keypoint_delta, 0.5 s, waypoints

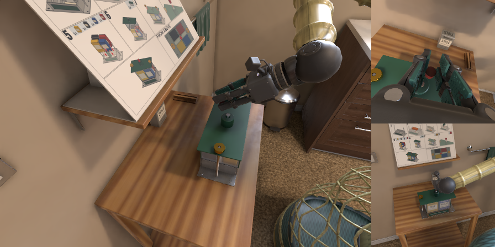R 88 343 432, -77 58 27, 33 1 94, 21. Camera 581, -5 71 70, 100 7 0

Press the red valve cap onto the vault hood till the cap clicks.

R514504482504502508498502492
